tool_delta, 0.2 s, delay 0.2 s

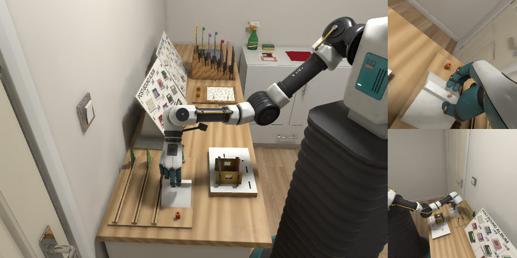R -58 729 733, 0 100 0, -5 0 -100, 28, tips 15 26 124, 24 68 125, 6 69 125, -10 40 66, -21 39 59. Base. Camera 810, 0 57 82, 100 0 0

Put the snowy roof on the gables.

R499500511500500500500t500500500i500500500m500500500r500500499l500500500 B500500500
